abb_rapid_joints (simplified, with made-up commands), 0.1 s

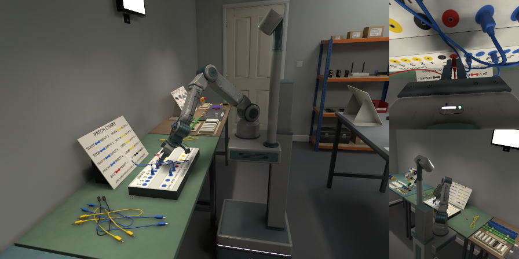R joints -34 43 25 102 -80 43 115, 504 412 79, 58 0 -82, 0 100 0, 11. Torso joints 521. Base. Camera 36 1477 639, 24 -92 -32, -97 -23 -5
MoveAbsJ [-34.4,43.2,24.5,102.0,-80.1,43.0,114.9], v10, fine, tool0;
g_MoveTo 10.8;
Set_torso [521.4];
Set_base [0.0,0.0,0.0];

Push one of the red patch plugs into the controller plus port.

MoveAbsJ [-34.7,43.9,24.2,101.9,-80.7,42.6,115.5], v50, fine, tool0;
g_MoveTo 0.0;
